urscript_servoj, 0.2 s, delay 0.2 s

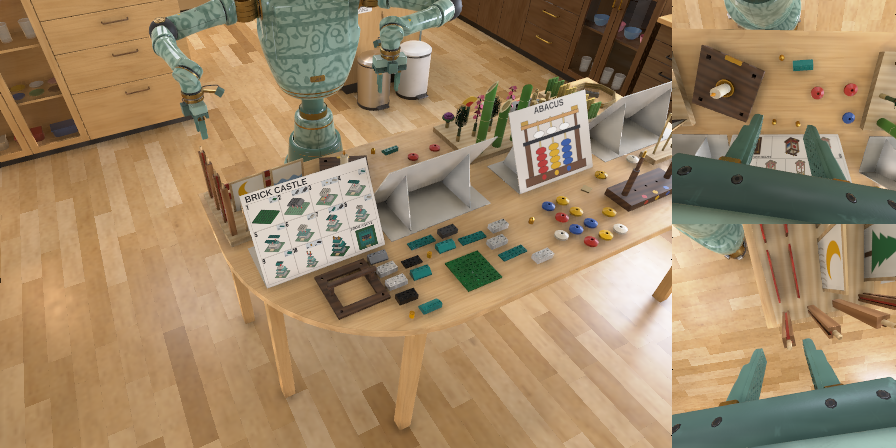R joints 84 72 -85 91 119 -103 127, 448 -459 297, 1 0 -100, 97 26 0, 45. L joints 91 51 -89 119 124 -110 104, 394 207 330, -1 0 -100, 0 100 0, 50. Torso joints 427. Base. Camera 1932 -338 1209, -71 16 -69, 24 97 -2
servoj([1.4582, 1.2492, -1.4799, 1.5963, 2.0762, -1.8038, 2.2185]) # right
rq_move(151) # right
servoj([1.5940, 0.8842, -1.5569, 2.0793, 2.1654, -1.9116, 1.8071]) # left
rq_move(140) # left
set_torso([0.427])
set_base([0.000, 0.000, 0.0000])

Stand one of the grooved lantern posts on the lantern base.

servoj([1.4072, 1.2300, -1.4795, 1.5283, 2.0323, -1.7349, 2.1398]) # right
servoj([1.5939, 0.8830, -1.5569, 2.0779, 2.1655, -1.9116, 1.8068]) # left
set_base([0.000, 0.000, -0.0003])
